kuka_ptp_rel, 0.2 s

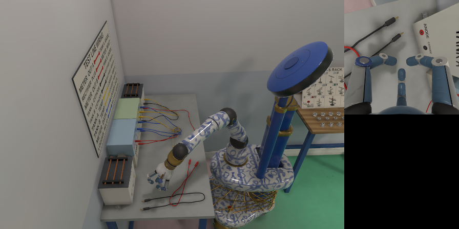R joints -44 25 -5 78 -17 51 98, 571 344 76, 53 9 -84, 56 -79 26, 24, tips 0 -20 133, 17 10 132, -17 10 133. Torso joints 289. Base. Camera 459 1096 1134, 1 -78 -63, -100 1 -3

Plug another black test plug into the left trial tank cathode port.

PTP_REL {A1 -0.98, A2 4.45, A3 0.96, A4 -4.10, A5 0.55, A6 0.53, A7 0.23}
GRIP(23.9)
